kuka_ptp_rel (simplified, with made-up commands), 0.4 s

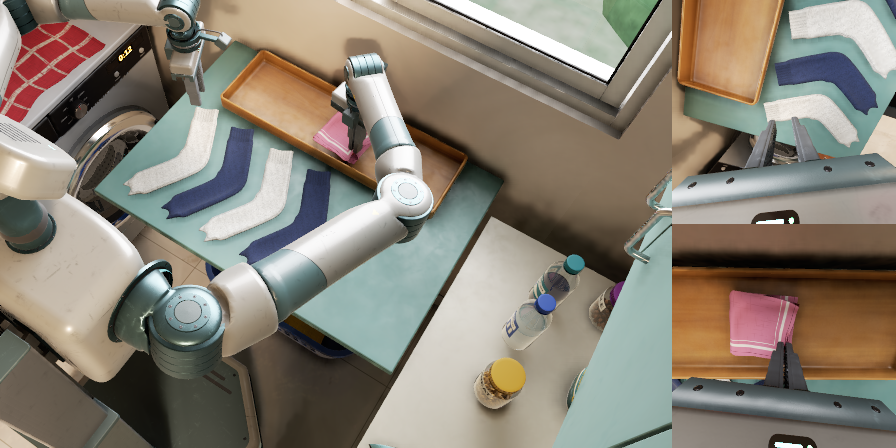R joints 78 24 -86 70 -101 86 -126, 726 -165 902, 0 -1 -100, -13 -99 1, 3. L joints 82 39 -82 106 85 -94 2, 591 185 991, 0 0 -100, -90 -44 0, 29. Torso joints 760. Base. Camera -98 -544 2205, 42 21 -88, 53 -85 5

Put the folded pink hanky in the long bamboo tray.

R: PTP_REL {A1 -1.10, A2 1.12, A3 -0.33, A4 0.64, A5 -0.58, A6 -1.13, A7 -0.34}
R: GRIP(6.6)
